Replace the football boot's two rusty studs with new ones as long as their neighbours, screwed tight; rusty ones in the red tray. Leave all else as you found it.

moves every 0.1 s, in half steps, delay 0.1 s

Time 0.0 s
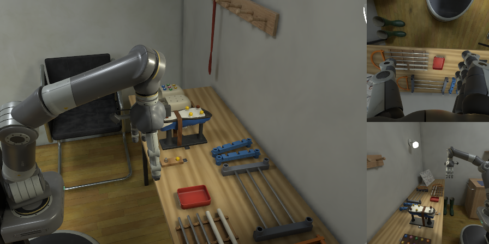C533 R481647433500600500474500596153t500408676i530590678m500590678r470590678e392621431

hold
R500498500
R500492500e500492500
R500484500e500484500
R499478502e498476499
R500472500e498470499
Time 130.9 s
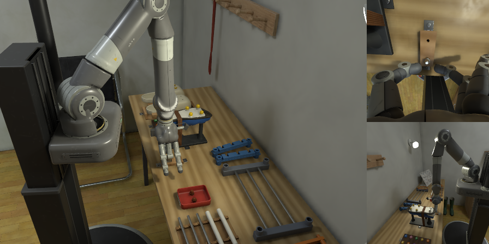C533 R489723523500600500527500404027t500474658i530622659m500524660r470623659e478555515

R498524499
R501522498
R501516498
R500510500t500504500i500502498m500496500r500502498
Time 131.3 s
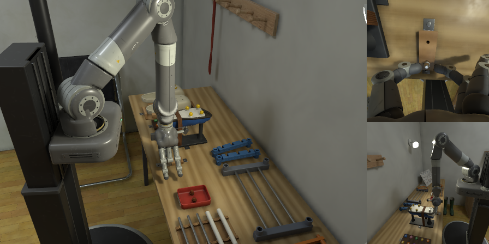C533 R489728523500600500527500404027t500474658i530622659m500524660r470623659e482560517

R499506502t500505500m500495500
Rm500495500
Rt500504500i500503497m500495500
Rt500503500m500495500
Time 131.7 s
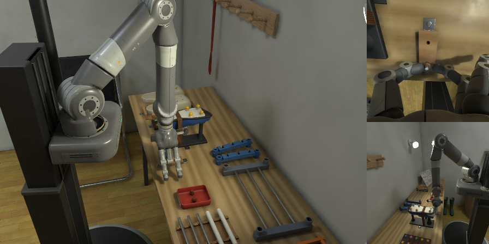C533 R489729523500600500527500404019t500478658i530621660m500520660r470622660e483562518

Rt500503500m500495500
Rt500504500m500495500
Rm500495500
Rt500504500m500495500
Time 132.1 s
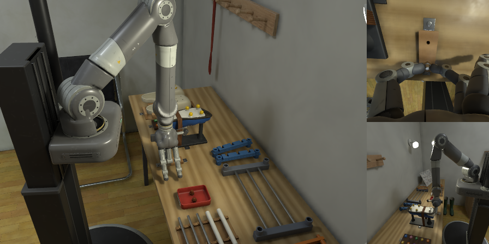C533 R489729523500600500527500404010t500481659i530621660m500514661r470622660e483562518

Rt500502498i500503498m500495497r500502498
Ri500501499r500500499
Rt500504497i500499500m500493496r500499500
Rt500505497i500497502r500499500
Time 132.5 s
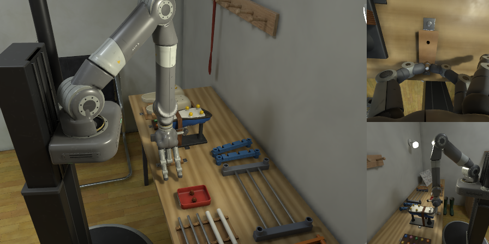C533 R489729523500600500527500404009t500481659i530622660m500514660r470619662e483561518

Ri500494504m500492496r500501499
R501498498t500506497i500494505r500502498
R501494498i500494504m500491496r500502498
R500488500t500507496i500495504m500490495r500502498
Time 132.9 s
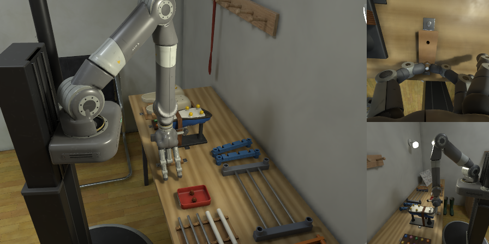C533 R489729523500600500527500404009t500481658i530616664m500514660r470614666e483561518

R500482500i500494504m500489494r500503498
R500478500
R500476500t500508496i500495503m500487494r500503498
R500480500
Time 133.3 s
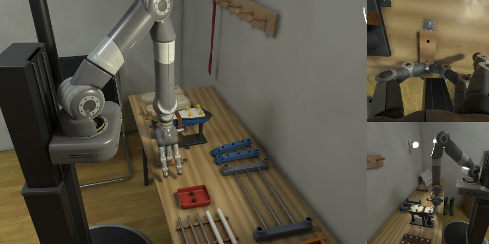C533 R489725523500600500527500404009t500481658i530610668m500514661r470615666e481558516

R500486500t500509495i500496503m500486492r500499501
R500492500
R501496498t500510494i500496502m500485491r500498501
hold
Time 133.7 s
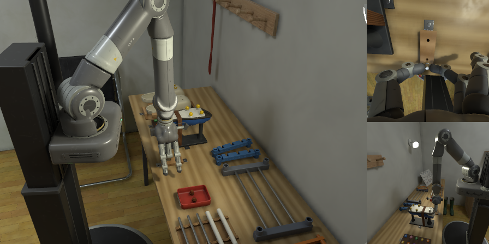C533 R489722523500600500527500404009t500481659i530606671m500513661r470614666e478555515

Rt500511494i500496502m500483490r500498501
Rt500512493i500497502m500483489r500494504
Ri500496502m500482489r500492505
R500498500
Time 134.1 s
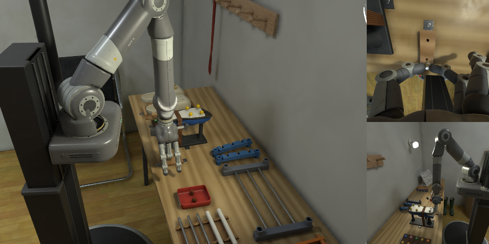C533 R489722523500600500527500404009t500481659i530601673m500513661r470608670e478555515

R500488500t500513493i500496502m500480488r500495503
R500476500t500513492i500497502m500480487r500495503
R499458502500498500500
R497444501499494502500i500497501r500496502
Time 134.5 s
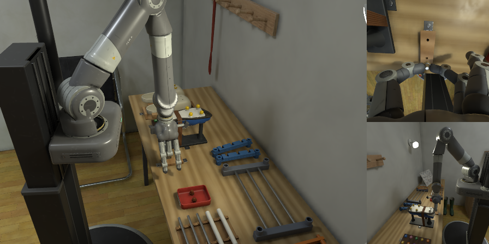C533 R489718523500600500528500404009t500481659i530598675m500513661r470603673e476552514

R499434504499480502500
R500428506500464500500e447450457
R500432513500448500500i500499500r500497501e452454454
R499440515500436500500e462464455
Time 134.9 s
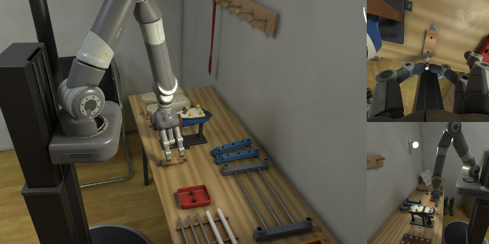C533 R489703524500600500547500412009t500481659i530595676m500513661r470599675e464541506

R501448517497428501500e474474459
R500456519497424501500r500497501e481480464
R500460519500424500500e484484467
R500462519502424501500e487486470
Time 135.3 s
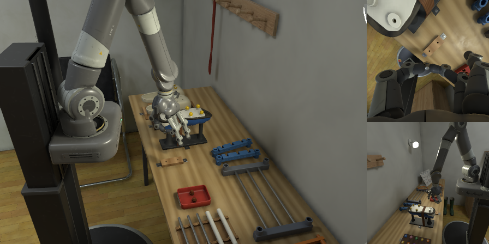C533 R489692528500600500587499451009t500481659i530594676m500513661r470596676e457535497

R500462519499422502500
R500462519499422502500
R500462519499422502500
R499464516500422500500
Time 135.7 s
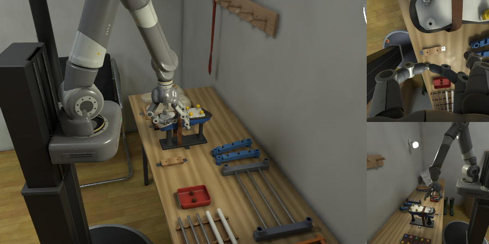C533 R489683532500600500600500509009t500481659i530594676m500513661r470595676e454532491

R499466516500422500500
R500466519500420500500
R502470520499420502500
R500476519499420502500
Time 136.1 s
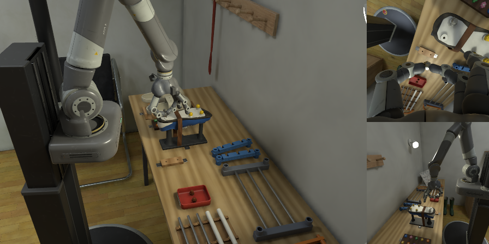C533 R489675536501600500576499565009t500481659i530594676m500513661r470595676e450530487

R500480519500420500500
R500482519500418500500
R500486519500418500500
R500492519499418502500
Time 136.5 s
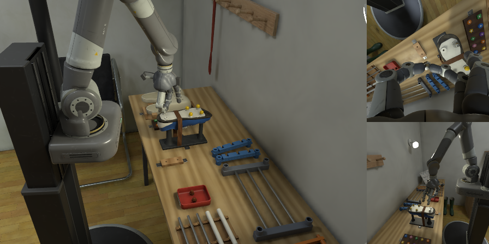C533 R489671541501600500522500597009t500481659i530594676m500513661r470595676e450530485

R500496519499418502500
R500498519500418500500
R499500521500418500500
R498500518500420500500
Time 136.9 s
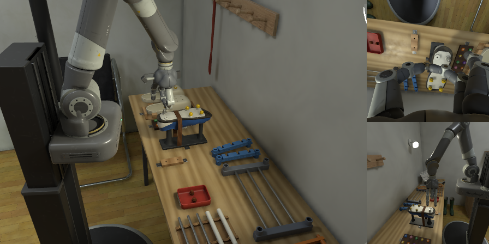C533 R488670545500600500460500591009t500481659i530594676m500513661r470595676e453530485

R500500519502420501500
R500500519502418501500
R500502519500418500500
R500506519500420500500
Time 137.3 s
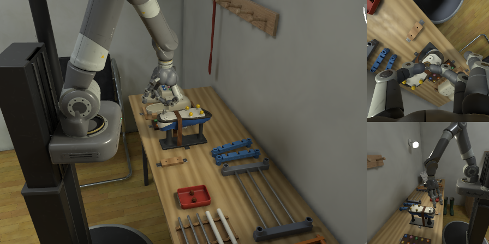C533 R488670550500600500409500542009t500481659i530594676m500513661r470595676e460533484

R500512519500424500500
R499518515501432498500
R498528512501444498500
R499536510500456500500
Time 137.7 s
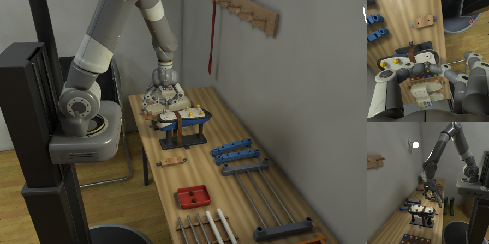C533 R488673553500600500400500496009t500481659i530594676m500513661r470595676e465535485

R500540506502472501500
R501538503500486500500
R500528500
R500520500
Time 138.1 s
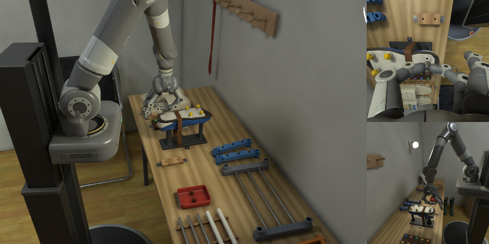C533 R488682554500600500403500476009t500481659i530594676m500513661r470595676e473540488

R500512500
R498504499
hold
R500500500
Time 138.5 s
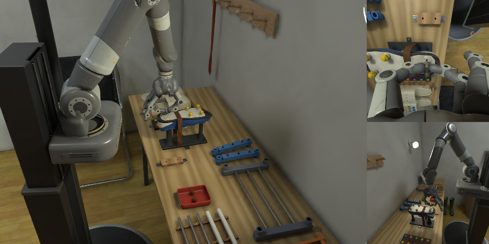C533 R488684554500600500403500477009t500481659i530594676m500513661r470595676e475542490

hold
hold
hold
R499506497
R499512497
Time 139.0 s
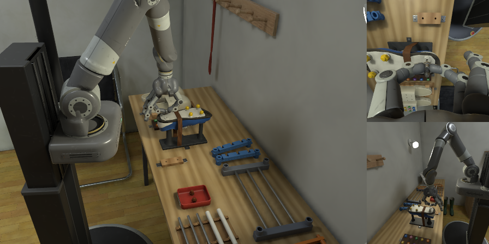C533 R488684554500600500403500477009t500481659i530594676m500513661r470595676e475542490

R501514498
R500512500
R500510500
R500508500
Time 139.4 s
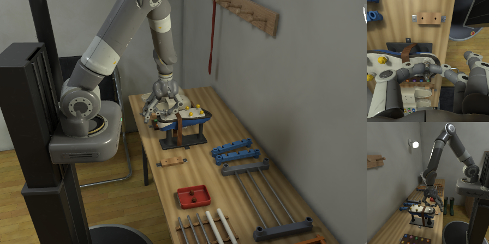C533 R488687554500600500403500477009t500481659i530594676m500513661r470595676e476543491

R500508500
hold
R499504497
R501504498500504500500
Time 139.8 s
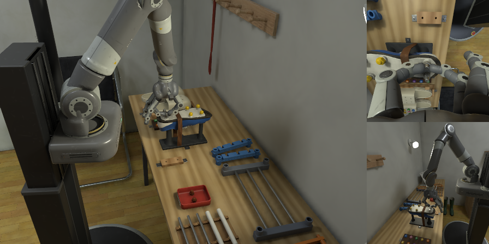C533 R488688554500600500403500477009t500481659i530594676m500513661r470595676e477543492

R500504500500520500500
R500504500500540500500
R500502500500564500500
R500502500500582500500
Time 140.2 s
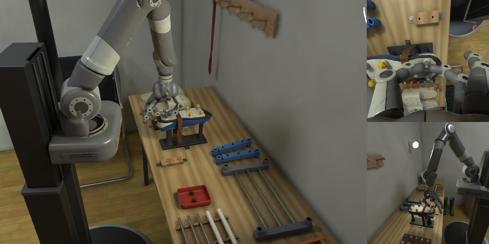C533 R488688554500600500400500499009t500481659i530594676m500513661r470595676e475542494

R500502500500588500500
R500502500500586500500
R500502500500572500500
R501502498502552501500
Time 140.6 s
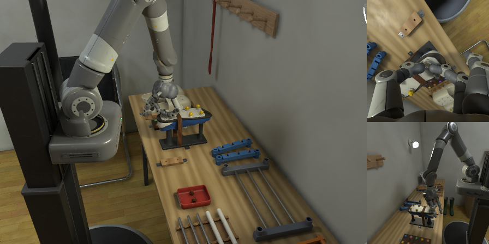C533 R488688555500600500415500553009t500481659i530594676m500513661r470595676e471541496

R501500498502528501500
R501496498
hold
R501494498
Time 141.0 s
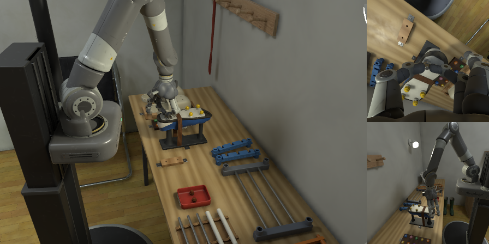C533 R488688555500600500431500573009t500481659i530594676m500513661r470595676e469541497

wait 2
R501494498500498500500t500507497m500489494
R501496498t500499500m500499500
R499496497500498500500t500498500m500501500
Rt500496500m500503500
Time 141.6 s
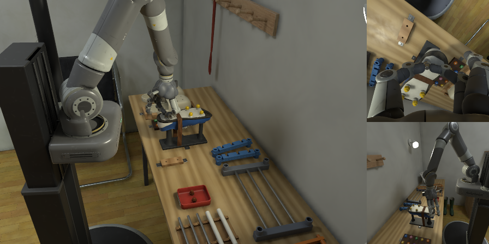C533 R489688555500600500430499572009t500482659i530594676m500513661r470595676e470541497

Rt500495500m500504500
R500498500t500493499i500509496m500509499r500509496
R500492500t500494499i500516492m500509499r500517491
R500484500t500496499i500522488r500517491
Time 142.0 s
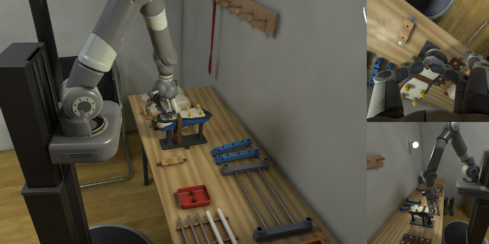C533 R488687554500600500430499571017t500477659i530595675m500518661r470596676e469540497

R500472500500502500500i500519488r500516489
R500464500i500514489r500514489
R498470499498502499500r500512491
R500480500i500505496r500508493
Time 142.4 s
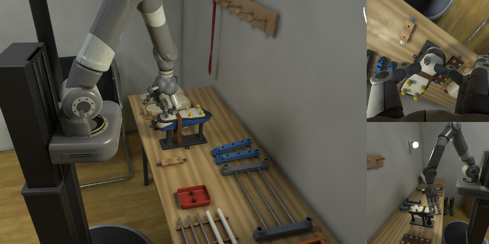C533 R488682554500600501431499572028t500473658i530619662m500524661r470616664e466538494

R499488502t500501500i500503497r500504497
R502492501i500503497
Ri500505496r500501499
Ri500509492
